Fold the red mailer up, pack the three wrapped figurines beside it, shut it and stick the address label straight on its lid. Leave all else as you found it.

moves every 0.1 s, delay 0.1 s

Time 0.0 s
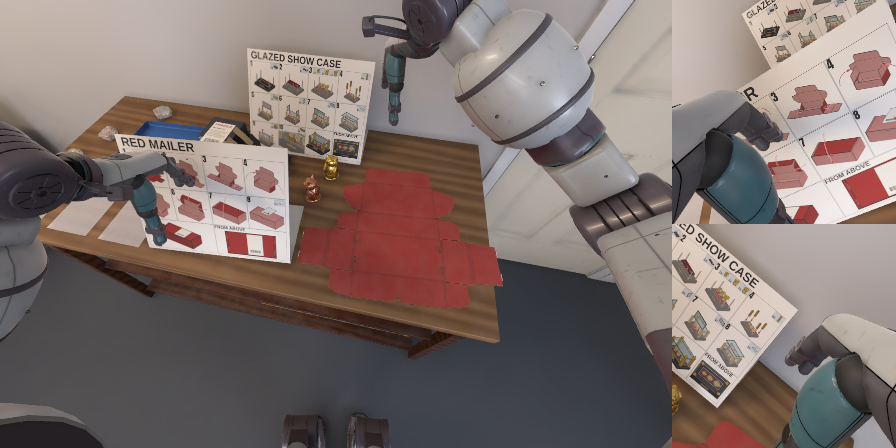C557 R535591398500600500503500600119t521486652i530630654m506630655e618587309 L419609334500600500497500400119t521514652i530370654m506370654e354611231

hold
B497499500
B491496498
B482491497
B472486495
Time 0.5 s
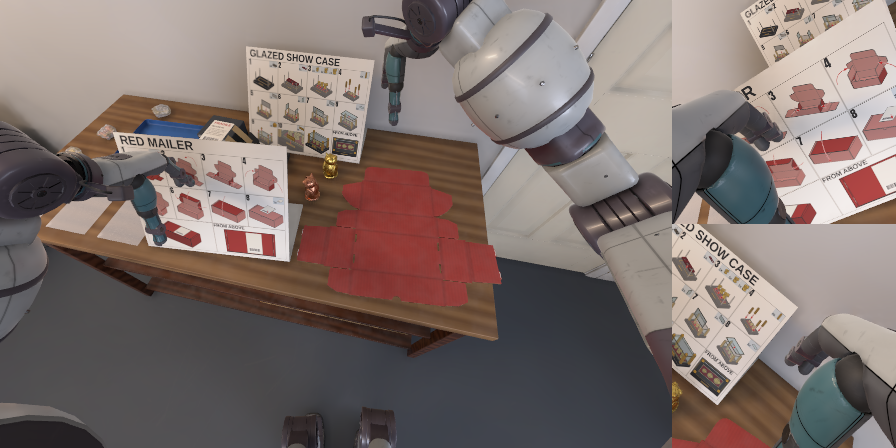C557 R535592397500600499503501600119t521486652i530630654m506630655e618587308 L420609334500600500497500400119t521513652i530370654m506370654e355611230

B463482494
B456479492
B450476491
B446474491
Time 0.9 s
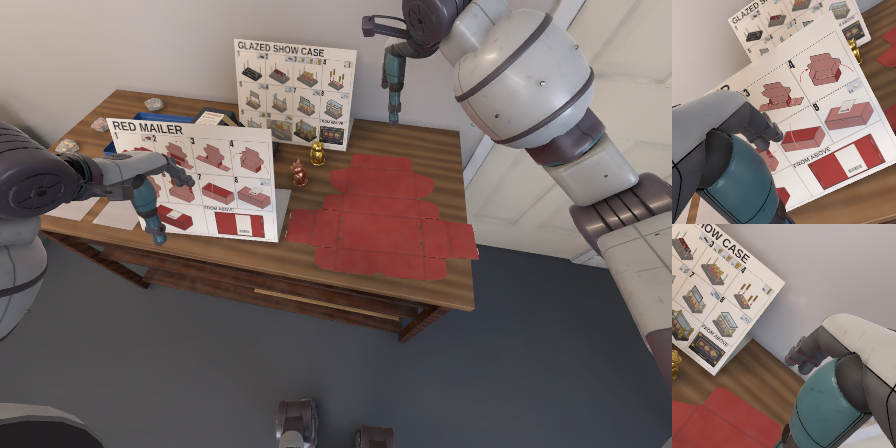C557 R535591397500600499503501600119t521486652i530630654m506630655e618587309 L419609334500600500497500400119t521514652i530370654m506370654e354611231

B442472490
B440471490
B439471489
B440471490
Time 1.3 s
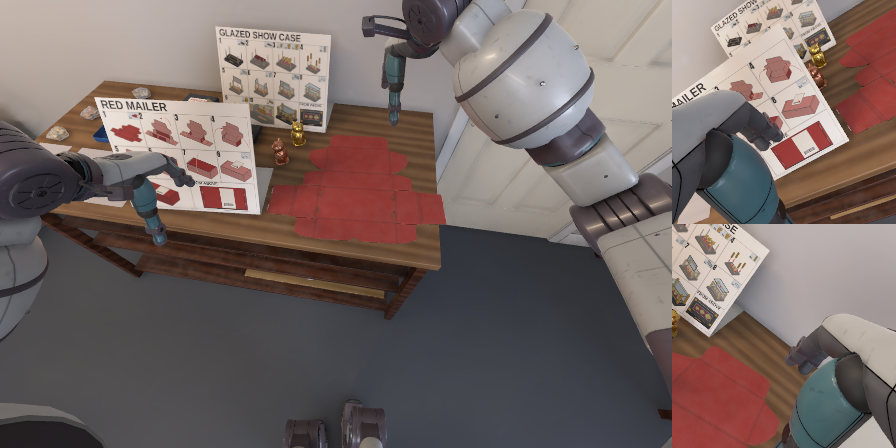C556 R535591398500600500503500600119t521486652i530630654m506630655e617587309 L419609334500600500497500400119t521514652i530370654m506370654e354611231

B442472490
B446474491
B451477491
B457480492
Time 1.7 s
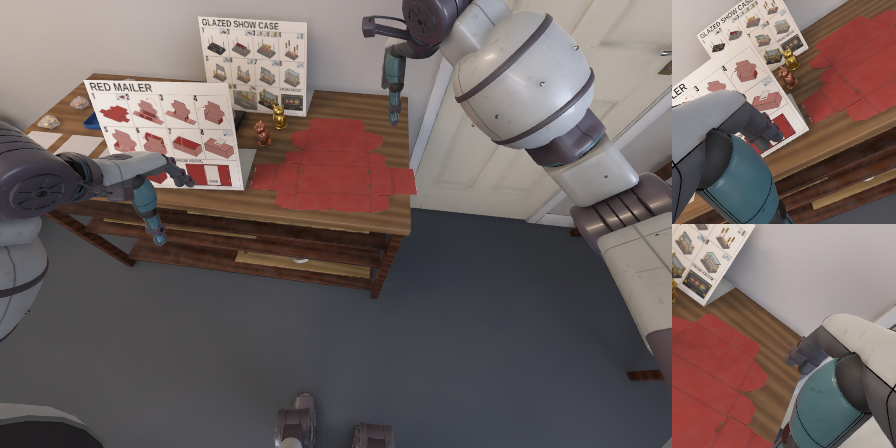C556 R535591398500600500503500600119t521486652i530630654m506630655e617587310 L419609334500600500497500400119t521514652i530370654m506370654e353611232

B464483494
B473487496
B482491497
B491495498
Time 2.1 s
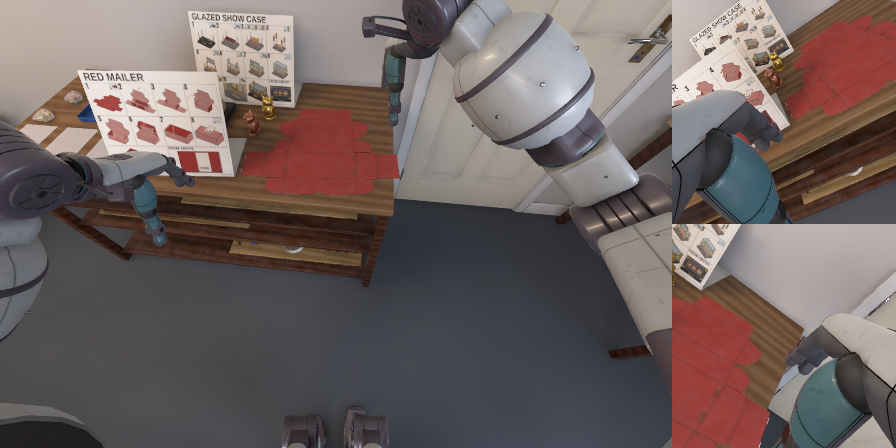C556 R535591398500600500503500600119t521486652i530630654m506630655e617588310 L419608334500600501497501400119t521514652i530370654m506370654e353611232

hold
hold
hold
hold
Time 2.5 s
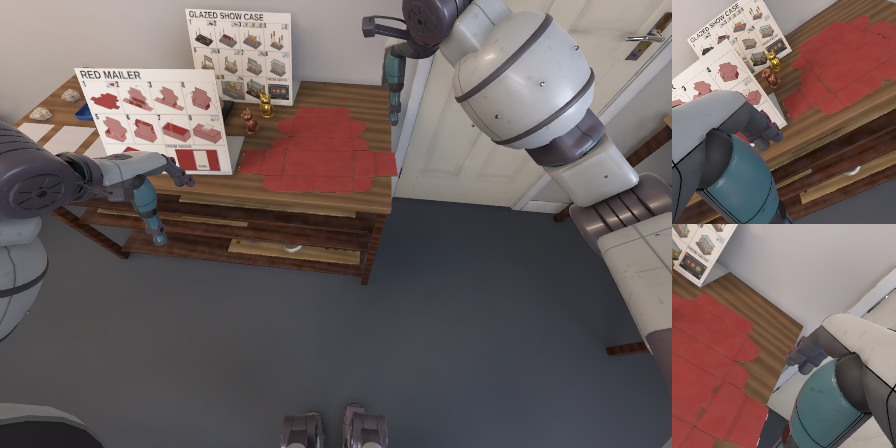C557 R535592397500600499503501600119t521486652i530630654m506630655e618587309 L419609334500600500497500400119t521514652i530370654m506370654e354611231

hold
hold
hold
hold
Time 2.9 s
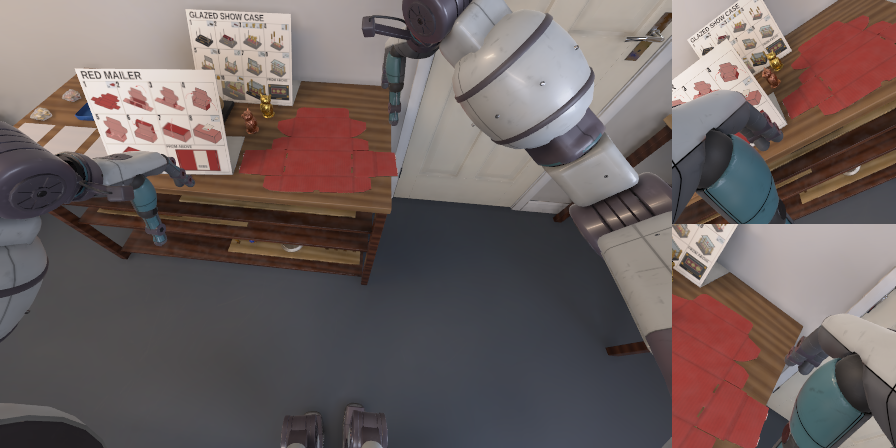C556 R535591398500600500503500600119t521486652i530630654m506630655e617587309 L419609334500600500497500400119t521514652i530370654m506370654e354611231

R500502500 L500502500
R500509500e492519500 L500508499e496500499
R500519499499500500500e485539501 L500517499499500500500e491504499
R499528499e482550502 L499526500498500500500e486503499
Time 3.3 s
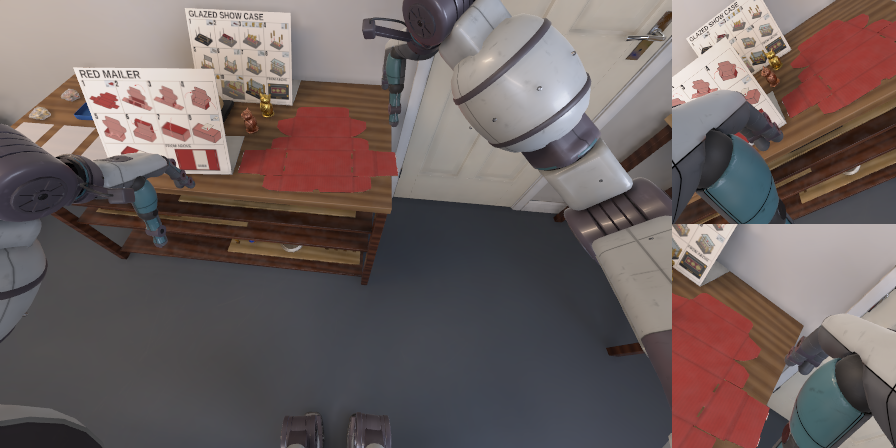C556 R535593396500600499503501600119t521486652i530630654m506630655e614593308 L419610332500600499497499400119t521514652i530370654m506370654e352608229

R499527501e482548501 L499534500498500500500e488506496
R500524501e484543502 L500538497497500500500e495515494
R500519500e486537503 L500536496497500500500e499521495
R500516499e485535503 L500532496497500500500e500521497
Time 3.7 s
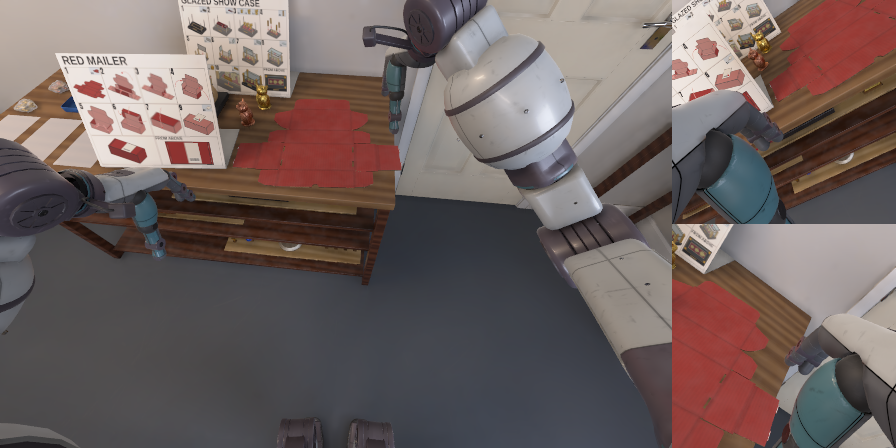C557 R535593392500600499503501600119t521486652i530630654m506630655e608601304 L419614327500600495497495400119t521514652i530370654m506370654e349603223

R500513500e484533504 L500527497497500500500e499519499
Re483528505 L500516498e498515502
R500500501501500499500
Re495504501
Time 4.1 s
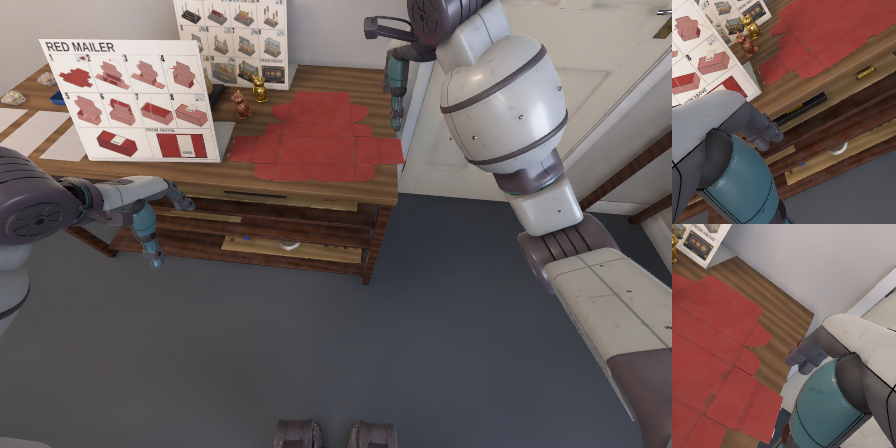C557 R535588390500600499503501600119t521486652i530630654m506630655e602604303 L419614324500600492497492400119t521514652i530370654m506370654e348602221

hold
hold
hold
Rm500499500
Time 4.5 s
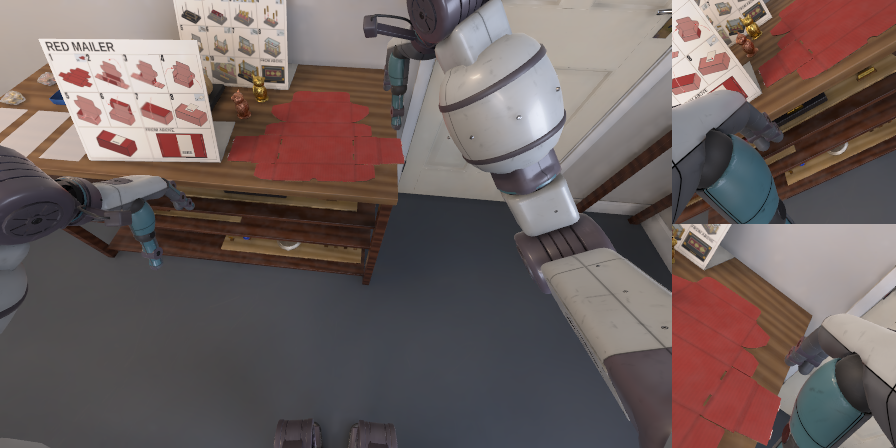C557 R535588390500600500503500600119t521486652i530630654m506630655e601605304 L419615324500600492497492400119t521514652i530370654m506370654e348602221

Ri497500500m500482500
Ri494500500m500450485
Ri493500499m502433457
Ri494500499m503446442
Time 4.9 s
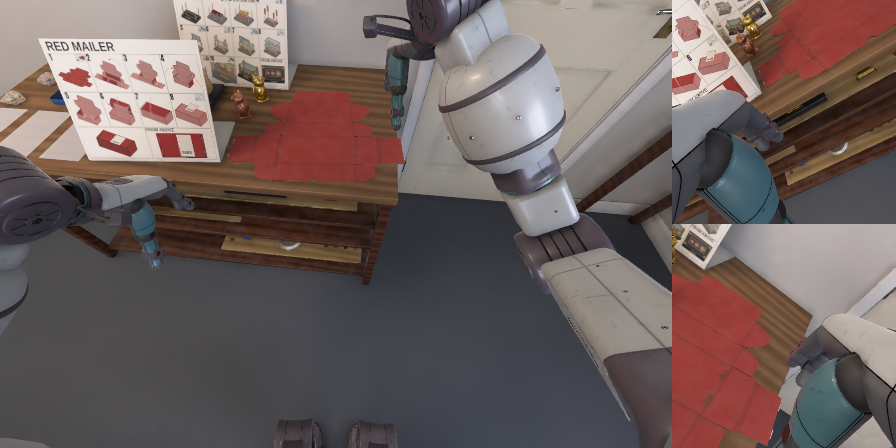C557 R535588390500600500503500600098t521486652i525629653m506580638e601605304 L419615324500600492497492400119t521514652i530370654m506370654e348602221

Rm503474455
Ri499500500m501493479
Rm500499494
Rm500500498
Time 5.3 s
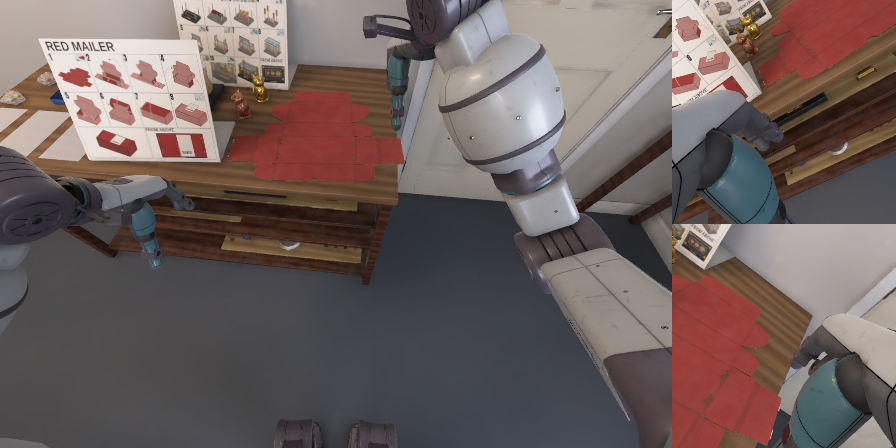C557 R535588390500600500503500600085t521486652i522629653m508554594e601605304 L419615324500600492497492400119t521514652i530370654m506370654e348602221

Rt500501500i500494502 Lt500499500i500501500m500501500
R500503505500501500500t500504501i500489502 L503500504501502501500t500496501i500504501m500504500
R501506512t500507501i500487501 L509500510503506502500t500493501i500507501m500508500
R502512523499503501500t500509501i500488500 L517499519507511504500t500492501i500507501m500510500
R504518533499505501500t500510501i500490500 L525499527510515506500t500493500i500505500m500505500
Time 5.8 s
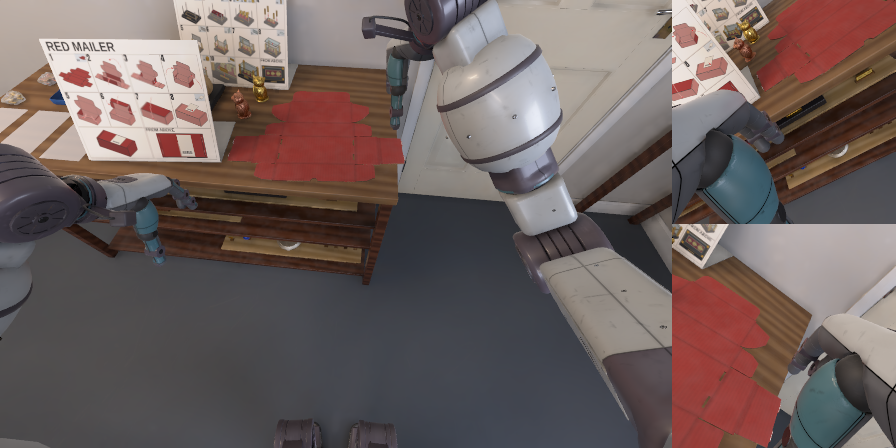C556 R535590394500600500504500600073t522492653i522616655m509554593e599605305 L422615327497600496491495401112t522508653i530376655m506376654e348601226

R505522541499505500500t500511500i500490500 L531499533512519507500t500495500i500504500m500505500
R505524546499506500500t500511500i500489495 L533499537513521508500t500496500i500504500m500504500
R505524547500506500500t500511500i501489489 L534499538514522508500i500501500m500501500
R505525546500506500500t500509499i502490485 L535499538515522508500t500493501i500503500m500502500
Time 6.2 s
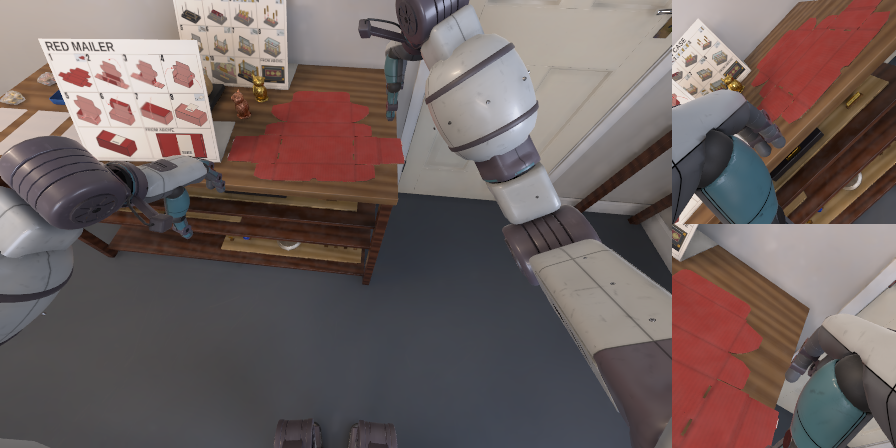C557 R537600411499600496513504599053t522505653i522602652m509554593e593602309 L434614342486598515463509408099t522501653i530382655m506382654e351603241

R505524546500506500500t500510493i501496492 L535499537515522508500t500499500i500501500
R505525547500507500500t501511486i501497492e483488514 L534499537515522508500t500498500m500501500
R505525544501506500500t502511481i501498494 L534500538515523508500t500502500m500501500
R504526539501505500500t501508495i501496496m500500499 L534500538514523508500
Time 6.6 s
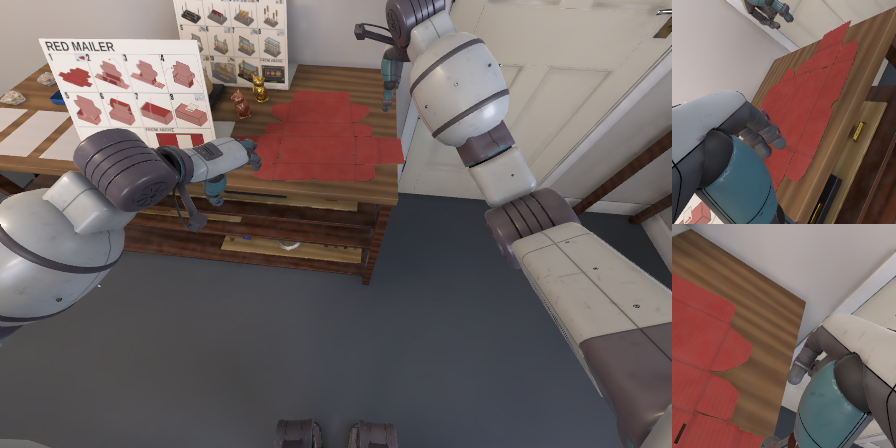C557 R539610431499600494522506597034t523519644i524594638m509554593e585597316 L449613359483590541433520428095t522498653i530383655m506383654e358607253

R503527529501504500500t499496504i500500499m499500500 L533500538514522508500
R502529518t500499499m500500501 L533500538515522507500t500501500
R501530509502501500500t500502496i500498499m500500499 L533500538515523507500
R501532503t500500496i500500499m501500500 L532500538514523508500
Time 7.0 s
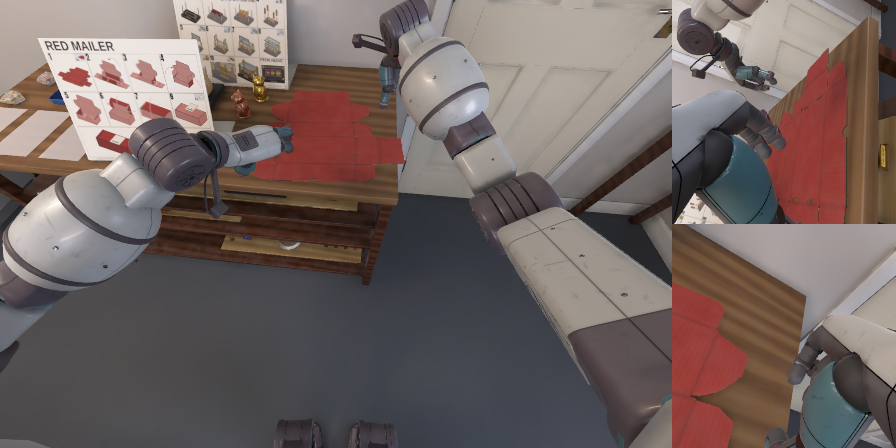C557 R541622442498600493526507596032t523521640i524593636m508554593e579596318 L464612377489577563412522458096t522500654i530383655m506384654e363607266

R500531500t500501496i500501500 L532500539514523508500
R500530499t501500496i500501500m500500501 L532500539514522508500
R500522500 L529502536513521507500
R500516500 L526506533512519507500
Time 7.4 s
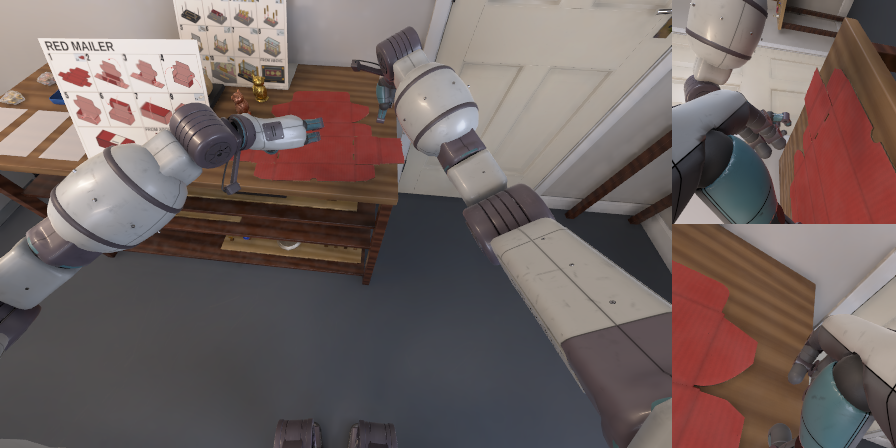C557 R540635442498600494527506596030t524523634i524593635m509554593e578601315 L479612394503562578401514493096t522500654i530383655m506384654e367600281

R500508500 L519512525509514505500
L512520515505509503500
L506526507503505501500
L502529502
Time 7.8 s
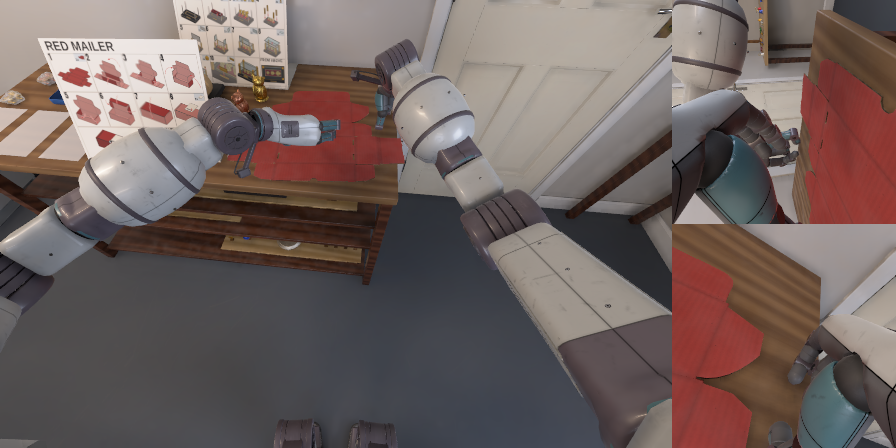C557 R540639442498600495527505596029t524523634i524592635m509554593e578602314 L486618404514553583401506513096t522500654i530383655m506384654e370598287

L500531499
R500500500 L500529500
L501524500
L500516500
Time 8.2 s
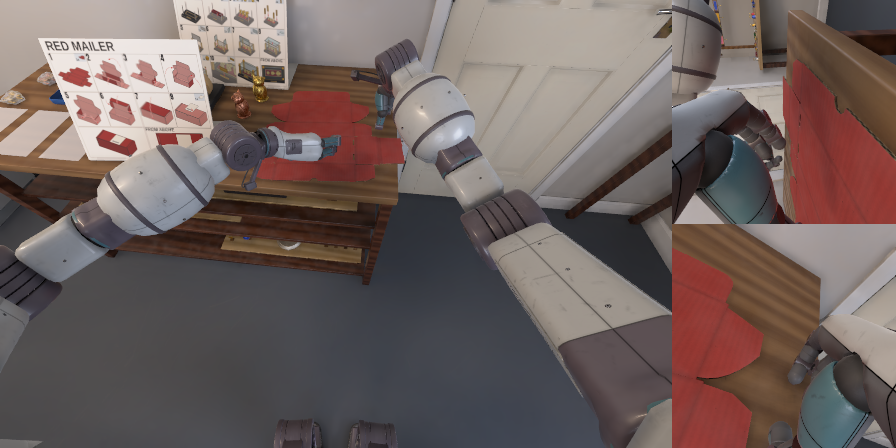C557 R541638442498600495527505596029t524523634i524592635m509554593e578602314 L487631404515553584401507514096t522500654i530383655m506384654e372602286

L500507500
L500502499
hold
hold
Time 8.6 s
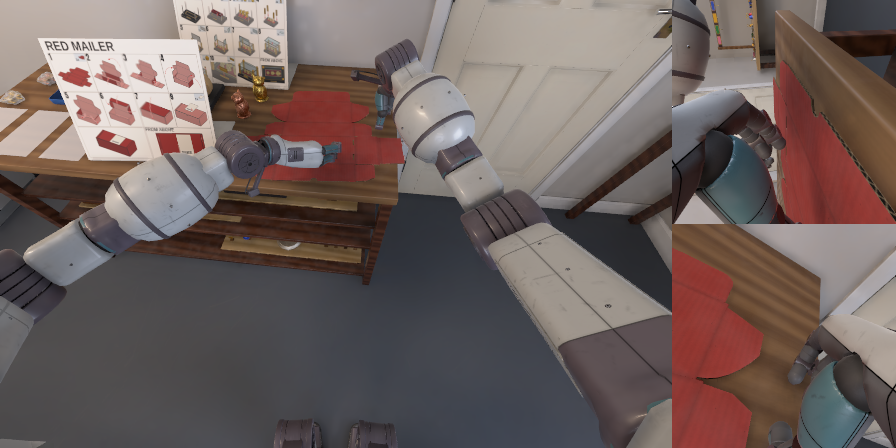C557 R541638442498600495527505596029t524523634i524592635m509554593e578602314 L487634404515553584401507513096t522500654i530383655m506384654e372602285

hold
L500502500
L500505500
L500507500
L500507500
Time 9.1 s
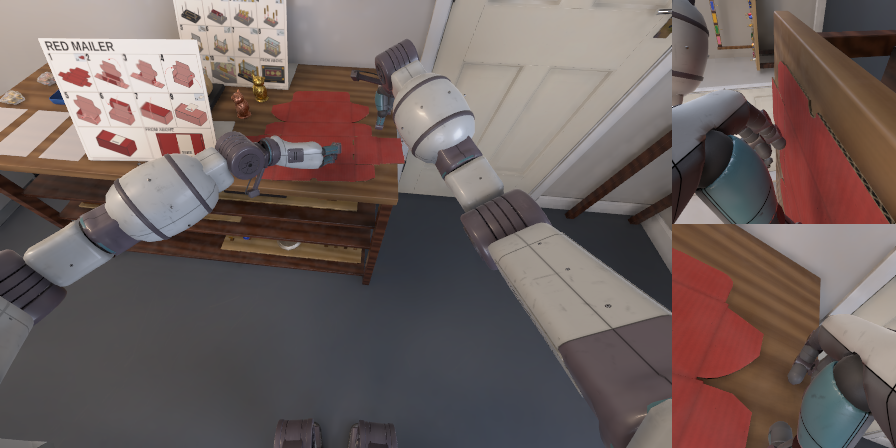C557 R541638442498600495527505596029t524523634i524592635m509554593e578602314 L487635404515553584401507513096t522500654i530383655m506384654e372603285

L500507500
L500507500
L500507500
L500508500
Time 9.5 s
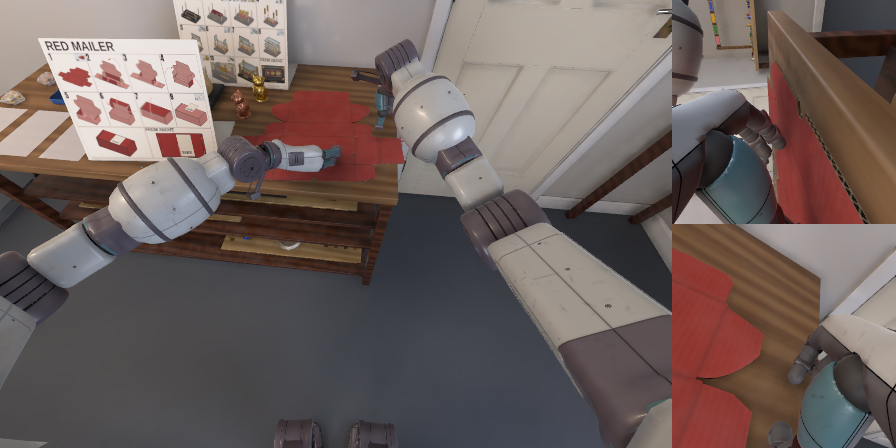C556 R541638442498600495527505596029t524523634i524592635m509554593e578602315 L487637404515552584401507513096t520500653i529383655m506384654e373603285

L500510500t502496500i501502500m500502500
L500511501t503495501i502503501
hold
Lt505496501i503503501
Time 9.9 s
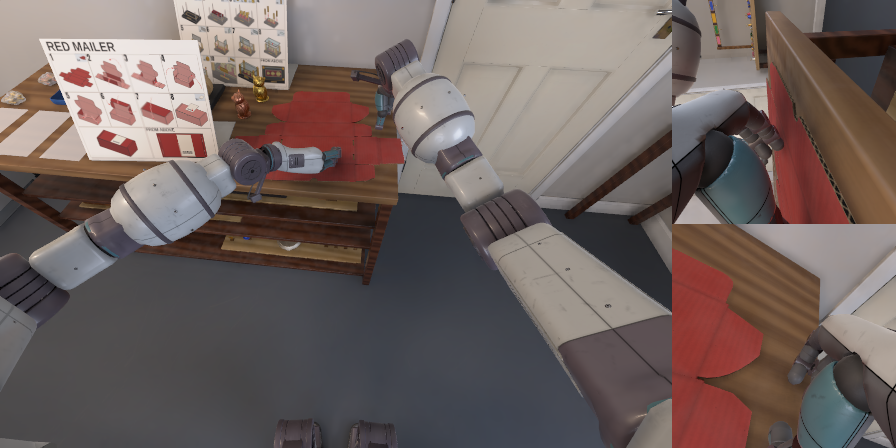C556 R541638443498600495527505596029t524523634i524592635m509554593e578602315 L487638404515552584401507513095t516500653i527383655m506385654e373604285

Li503503500
Lt505496501
L500509502
L500510502t506497501
L500512502t506498501i503502501m500499500
Lt506499501
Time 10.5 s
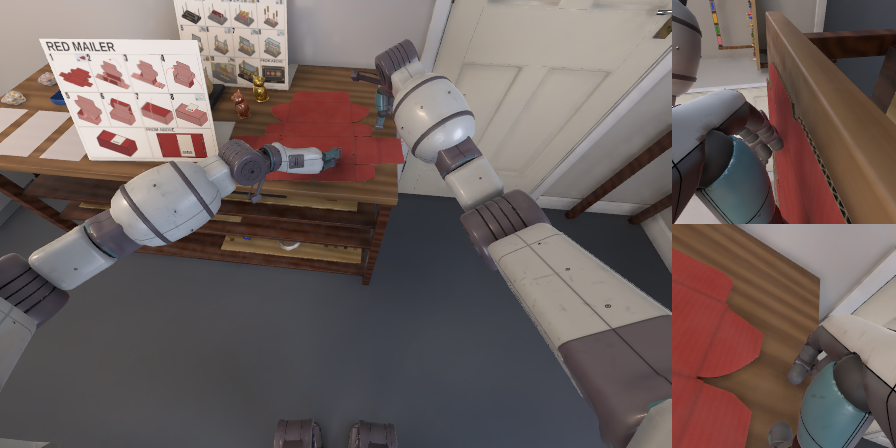C556 R541638443498600495527505596029t524523634i524592635m509554593e578602315 L487638404515551584401508513095t515499653i526383654m506385654e373604285

L500513502
hold
L500513502t507496501i504503501m500501500
Lt507494501i505504501
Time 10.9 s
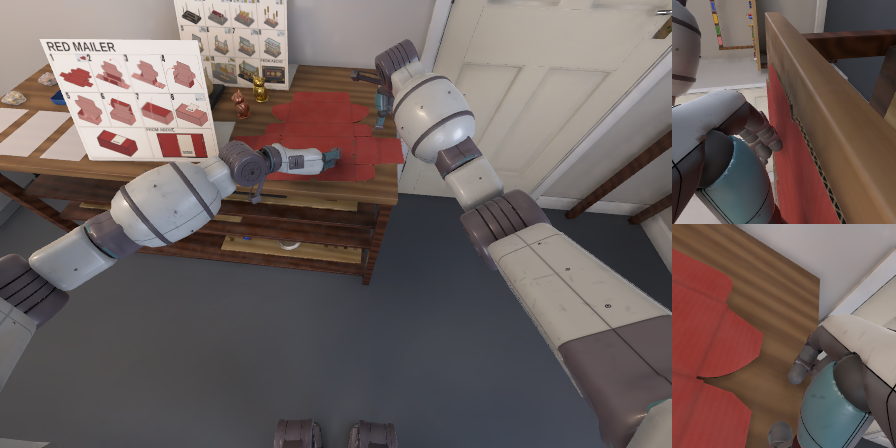C556 R541638443498600495527505596029t524523634i524592635m509554593e578602315 L487639404516551584401508513094t514499653i525384655m506385654e373604285

L500513503t508493501i505505501
L500513503t508494501i505504501m500501500
Lt508495501
Lt508497501i505503501
Lt508498501m500499500
Lt508499501i505502500
L502513501
L503513499t508500501i505501500m500499500
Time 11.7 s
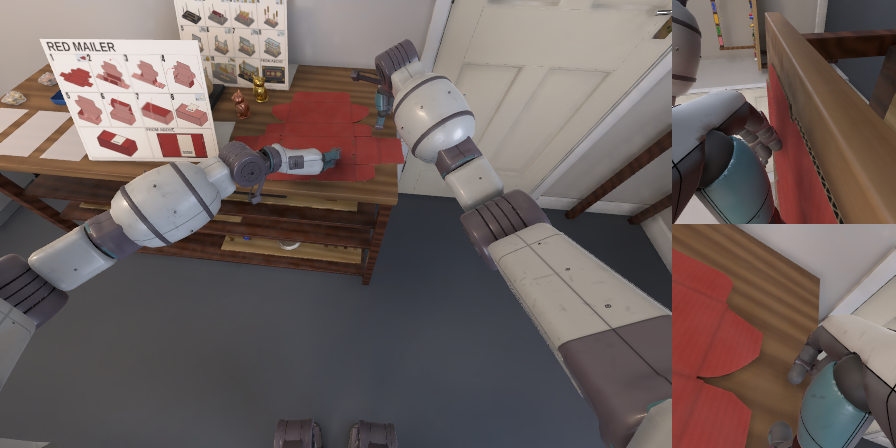C556 R541638443498600495527505596029t524523634i524592635m509554593e578602315 L487639404516551585401508513095t513500653i525384654m506385654e373604285

L506513495
L510513490
L513513485
L514513483t509498501m500499500
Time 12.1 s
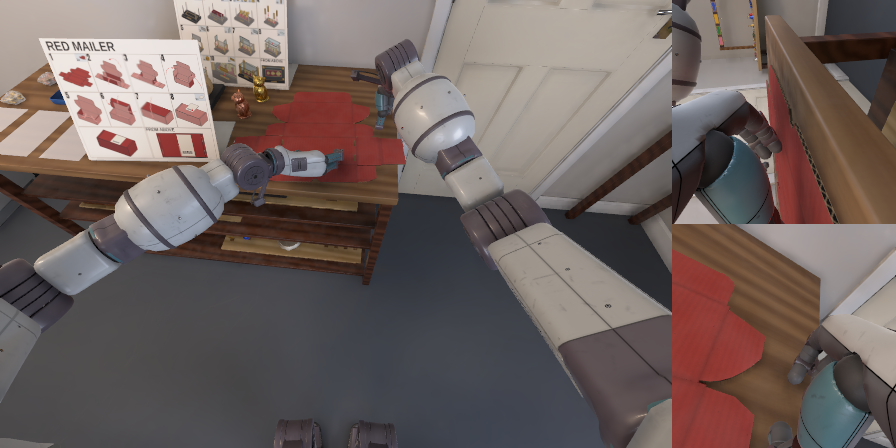C556 R541638443498600495527505596029t524523634i524592635m509554593e578602315 L490639401515551585401508513096t512502652i524386654m506385654e374607282

L515512483
L515513484
L514513484
L514513483
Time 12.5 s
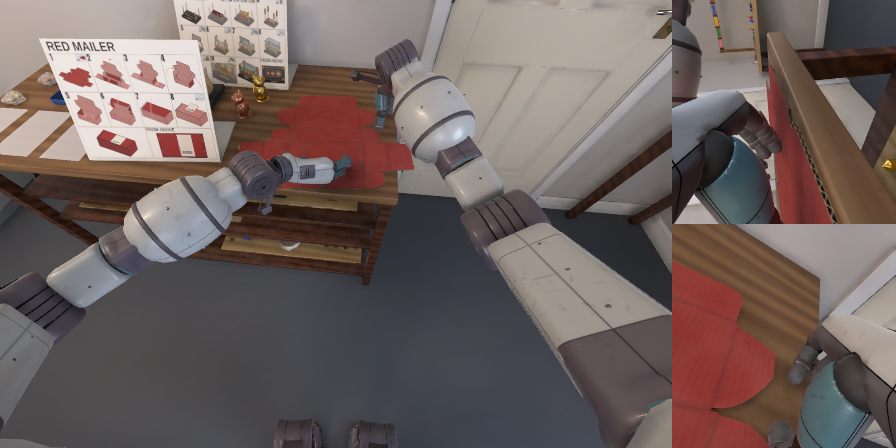C556 R541638443498600495527505596029t524523634i524592635m509554593e578602315 L495639395515551585401508513096t512502652i523386654m506384654e377613279

L515513482
L515513483
L515513483
L514512483
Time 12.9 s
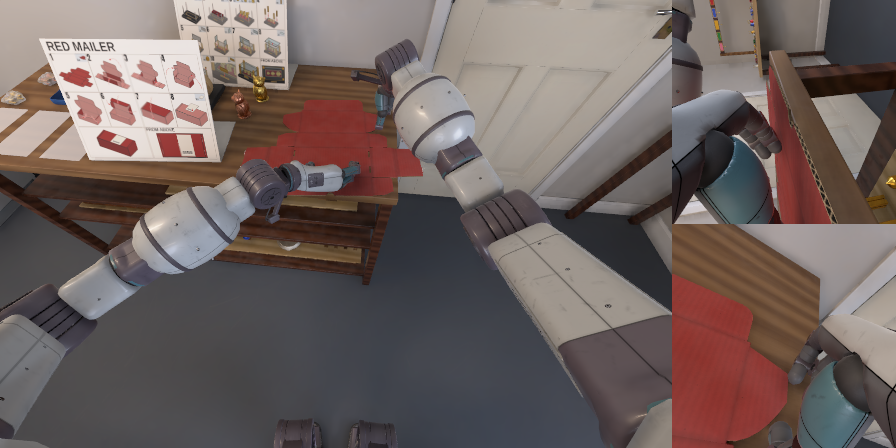C556 R541638443498600495527505596029t524523634i524592635m509554593e578602315 L501639388515551585401508513096t512502652i523386654m506384654e380618276

L514512483
L514512484
L514512484
L514512485
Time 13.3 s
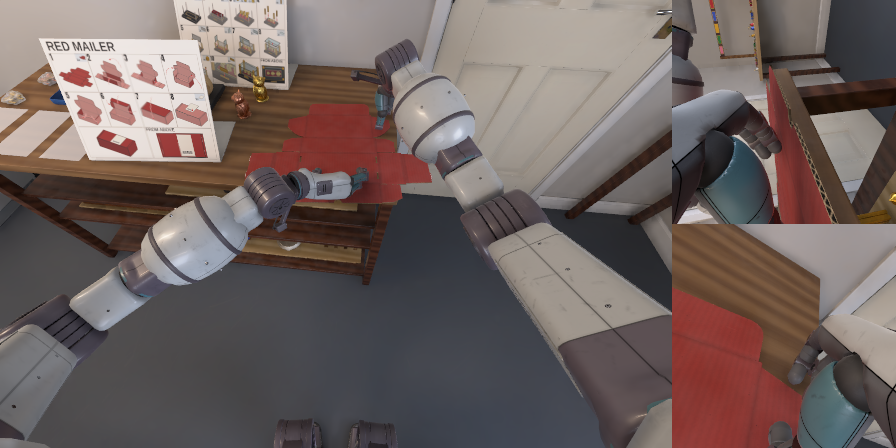C556 R541638443498600495527505596029t524523634i524592635m509554593e578602315 L506639382515551585401508513096t512502652i523386654m506384654e383622273

L511512488
L507512491
L505512494
hold
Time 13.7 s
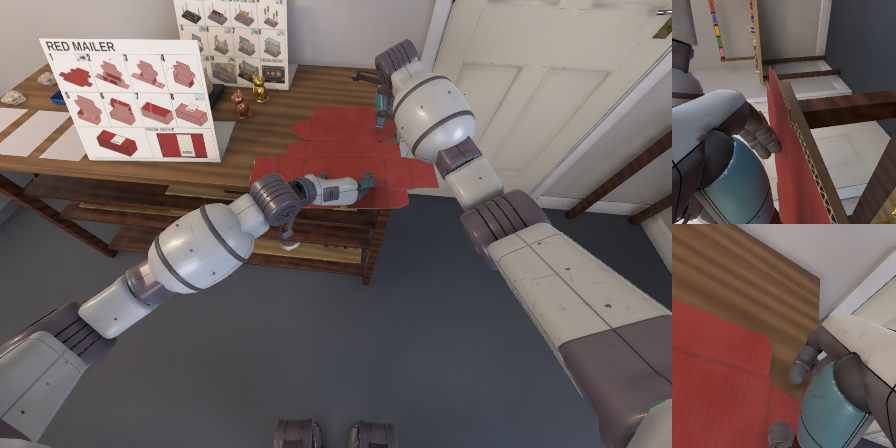C556 R541638443498600495527505596029t524523634i524592635m509554593e578602315 L509639379515551585401508513096t512502652i523386654m506384654e385625271

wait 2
R500503501
R500505501
R501507501e502499500
R501507501
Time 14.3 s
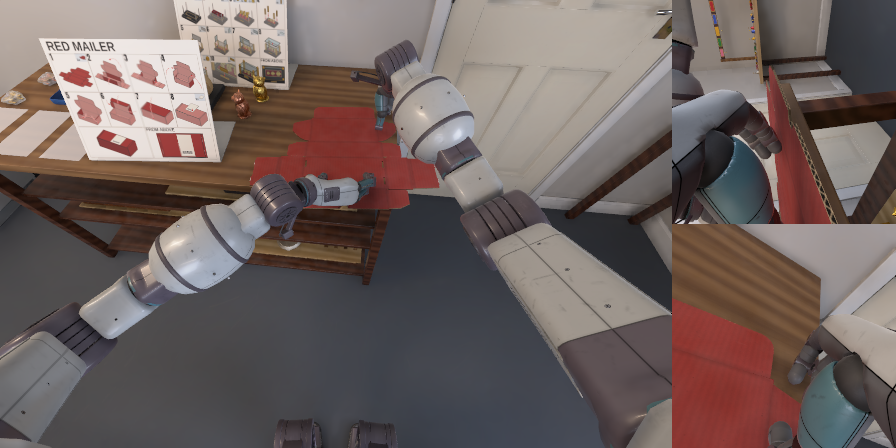C556 R540639443498600495527505596029t524523634i524592635m509554593e578602315 L509639379515551585401508513096t512502652i523386654m506384654e385625271

R501507501
R500508501
R500507502
R500506501
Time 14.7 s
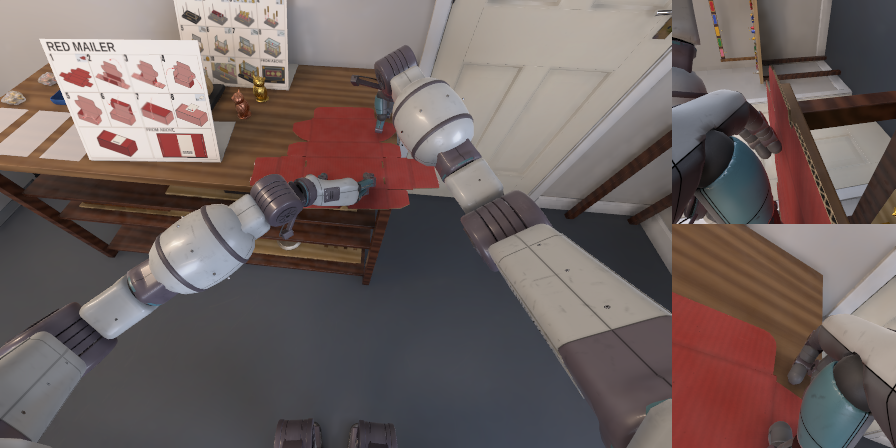C556 R541642443498600495527505596029t524523634i524592635m509554593e578603314 L509640379515551585401508513096t512502652i523386654m506384654e385625271

R501507501
R501507501
R500501501
hold
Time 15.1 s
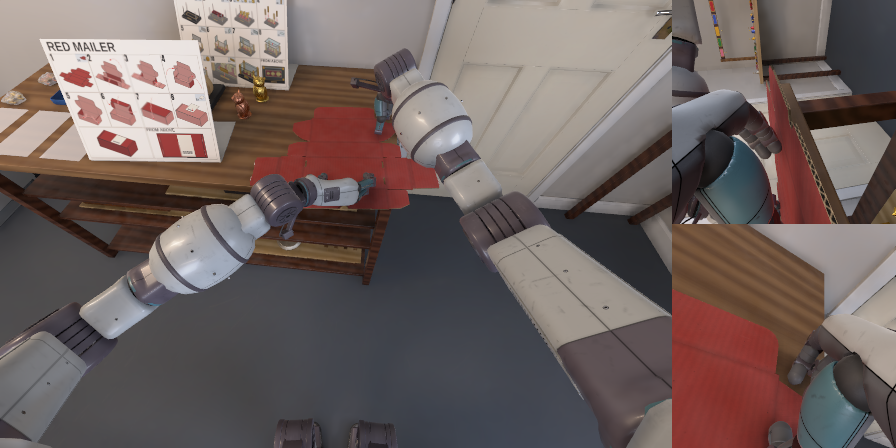C556 R541643443498600495527505596029t524523633i525592634m509554593e578603314 L509640379515551585401508513096t512502652i523386654m506384654e385625271

hold
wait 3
R501501500
R500501499
R500501498
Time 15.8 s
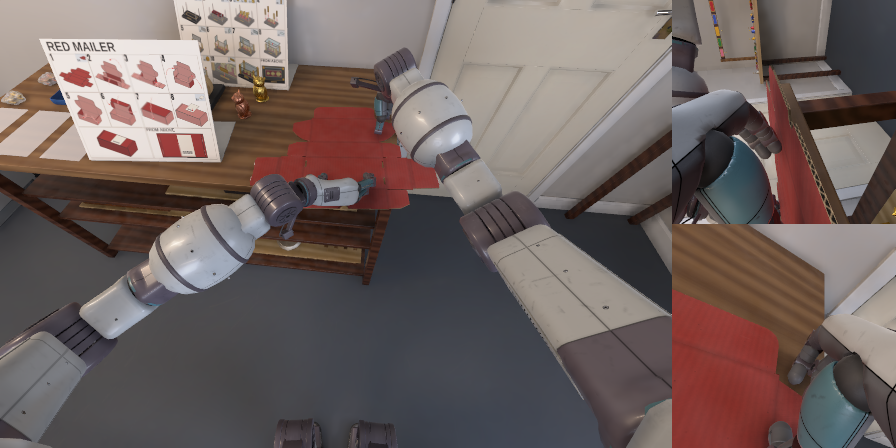C556 R541642442498600495527505596029t524523633i525592635m509554593e578603314 L509640379515551585401508513096t512502652i523386654m506384654e385625271

R499501497
R499501496
R499502496
R499502497
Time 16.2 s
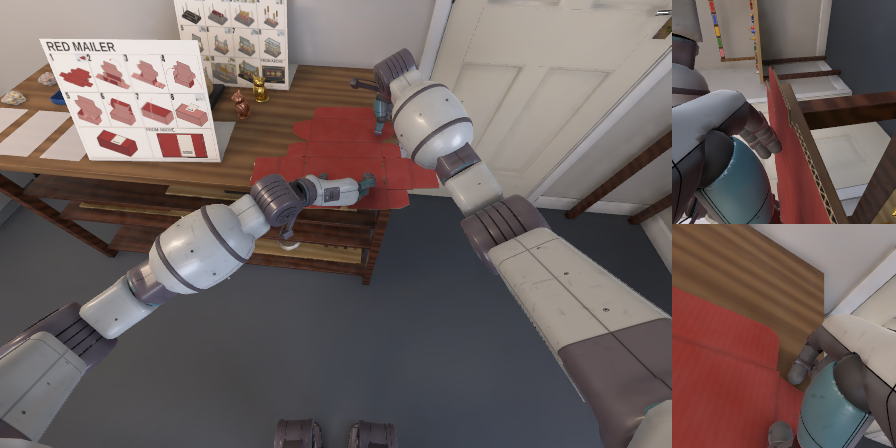C556 R540642441498600495527505596030t524523633i524593635m509554593e579605313 L509640379515551585401508513096t512502652i523386654m506384654e385625271

R499502497
R499502496
R500501501
R501502503i501494499
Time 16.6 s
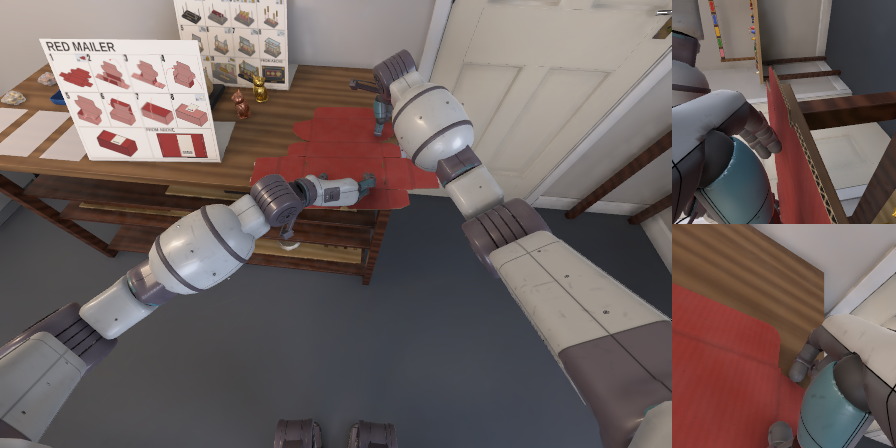C556 R540642439499600495527505596032t524523633i524597636m509554593e579605312 L509640378515551585401508513097t512502652i523386654m506384654e385625271

Ri501494499
hold
Ri500495499
hold
Ri501495499
R499502499i501494499
R499502498i501494498
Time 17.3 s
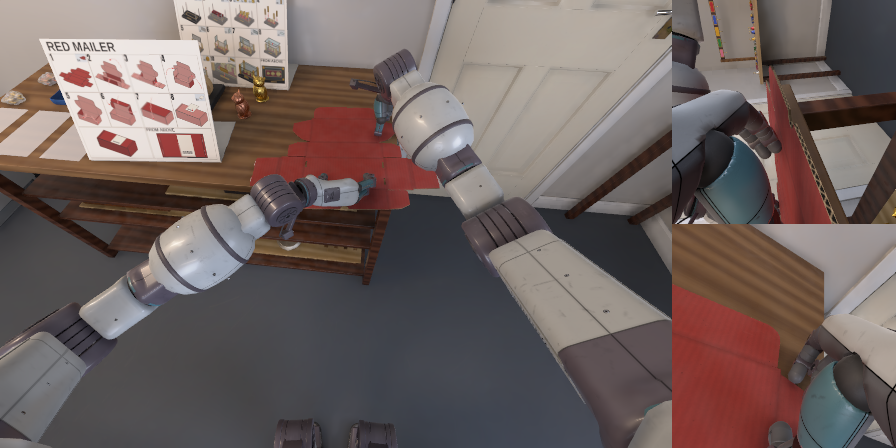C556 R540642440498600495527505596030t524523633i524594636m509554593e579605313 L509640378515551585401508513097t512502652i523386654m506384654e385625271

R499502498
R499503498i501493498
R499502498i501492498
R499500499
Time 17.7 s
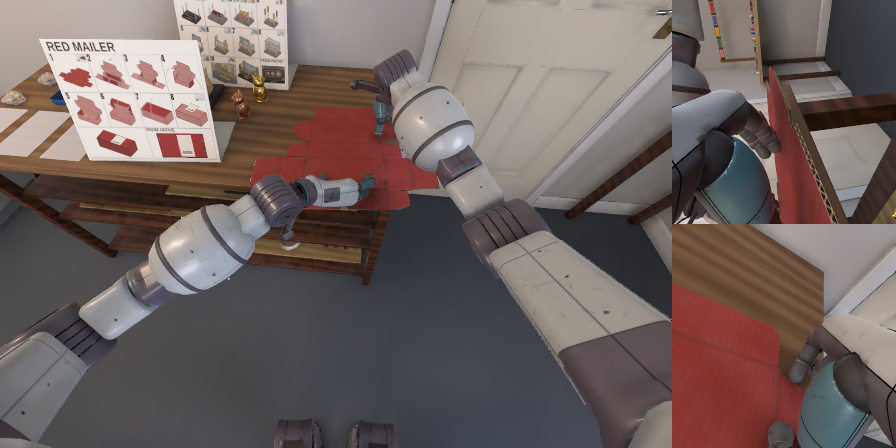C556 R540642439498600495527505596031t524523633i524595636m509554593e580605312 L509640378516551585401508513097t512502652i523386654m506384654e385625271

R499498499i501491497
R499496499i501490497
R498494498
R498492497i501489497
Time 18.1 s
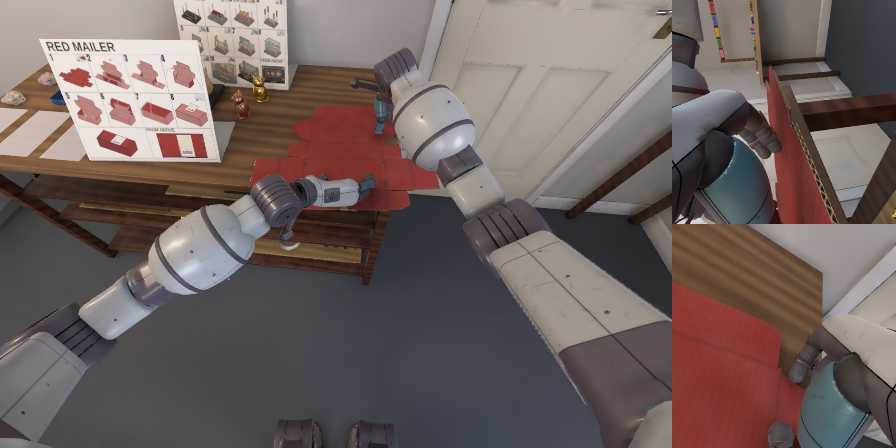C556 R540640439498600495527505596031t525523633i524595636m509554593e580605312 L509640378516551585401508513097t512502652i523386654m506384654e385625271

R498491497
R498491497i502488496
R498491497i502487496
R498491496
